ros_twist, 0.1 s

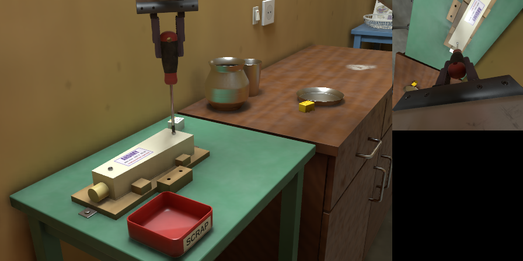R 751 143 1009, 0 0 -100, 73 68 0, 31. Base. Camera 243 770 1179, 54 -75 -39, -82 -57 -3

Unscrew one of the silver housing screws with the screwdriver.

twist: {linear: {x: 0.005, y: 0.009, z: -0.019}, angular: {x: 0.00, y: 0.00, z: 1.01}}
gripper: {position: 0.021}
cmd_vel: {linear: {x: 0.000, y: 0.000}, angular: {z: 0.00}}
